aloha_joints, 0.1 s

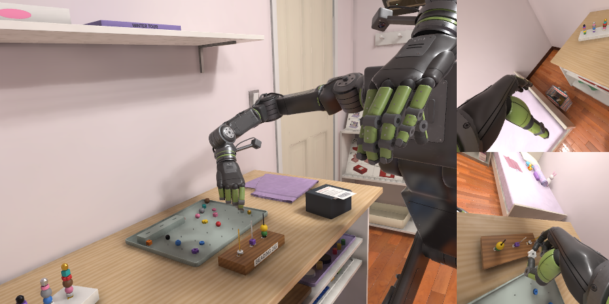R joints 53 76 -66 102 111 -54 -56, 420 -311 123, 1 3 -100, 38 92 3, 9, tips 18 30 106, 18 62 108, 7 45 64, -10 42 57, -22 42 52. L joints 81 42 -41 105 60 -110 43, 509 227 403, 0 0 -100, -100 0 0, 96, tips 15 12 123, 21 -106 124, 4 -106 125, -13 -107 122, -28 -104 102. Torso joints 442. Base. Camera 933 502 511, -51 -83 -22, -84 53 -7
[1.412, 0.727, -0.712, 1.827, 1.050, -1.920, 0.750, 1.00, 0.015, 0.012, 0.123, 0.021, -0.106, 0.124, 0.004, -0.106, 0.125, -0.013, -0.107, 0.122, -0.028, -0.104, 0.102, 0.924, 1.326, -1.151, 1.778, 1.936, -0.937, -0.973, 0.09, 0.018, 0.030, 0.106, 0.018, 0.062, 0.108, 0.007, 0.045, 0.064, -0.010, 0.042, 0.057, -0.022, 0.042, 0.052, 0.442, 0.000, 0.000, 0.000]

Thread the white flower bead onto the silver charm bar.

[1.413, 0.727, -0.711, 1.828, 1.052, -1.921, 0.750, 1.00, 0.015, 0.012, 0.123, 0.021, -0.106, 0.124, 0.004, -0.106, 0.125, -0.013, -0.107, 0.122, -0.028, -0.104, 0.102, 0.957, 1.234, -1.139, 1.786, 1.913, -1.030, -1.011, 0.05, 0.018, 0.032, 0.105, 0.019, 0.057, 0.106, 0.007, 0.044, 0.064, -0.011, 0.042, 0.057, -0.021, 0.041, 0.052, 0.442, 0.000, 0.000, 0.000]
